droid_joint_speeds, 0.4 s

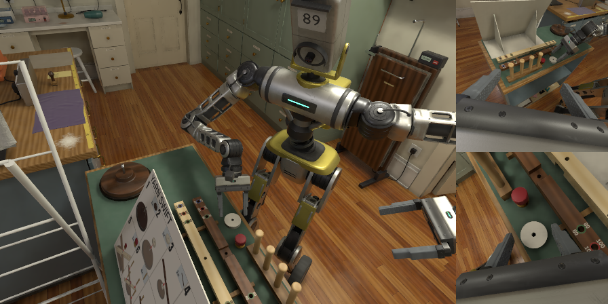R joints 33 35 -60 126 -148 75 27, 381 -31 55, 41 41 -81, 71 -70 0, 69. L joints 60 110 -64 109 -22 63 -85, 352 365 285, 41 -77 -49, -90 -43 -7, 110. Torso joints 407. Base. Camera 873 288 783, -63 -45 -63, -62 79 5

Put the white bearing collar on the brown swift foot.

[-0.07, -0.04, -0.06, -0.15, -0.10, -0.14, -0.04, 0.37, 0.00, 0.00, 0.00, 0.00, 0.00, 0.00, 0.00, 0.00, 0.000, 0.000, 0.000, 0.000]
